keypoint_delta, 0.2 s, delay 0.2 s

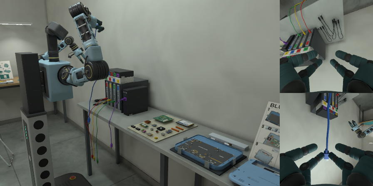R -254 -62 1315, 19 34 92, -98 1 20, 36, tips 19 -26 111, 19 26 111, -19 12 130, -19 -12 130. L -469 188 1878, 50 85 16, -31 0 95, 37, tips 19 26 111, 19 -26 111, -19 -19 131, -19 18 131. Base. Camera 1324, 0 24 97, 100 1 0

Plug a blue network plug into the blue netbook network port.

R501500499505501499496500500t500500500i500500500m500480490r500520490 L501500499502499496499499504t500500500i500500500m500500500r500500500 B493539499
